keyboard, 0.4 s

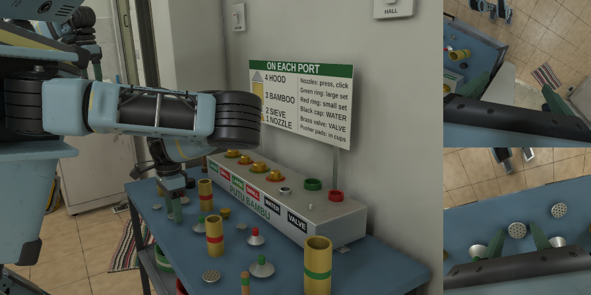R -159 448 846, 1 100 -1, -46 1 89, 53. L -450 117 1199, 0 100 1, -66 -1 75, 110. Base. Camera 463, -2 30 95, 100 7 0

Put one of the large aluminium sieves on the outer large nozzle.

R> f1
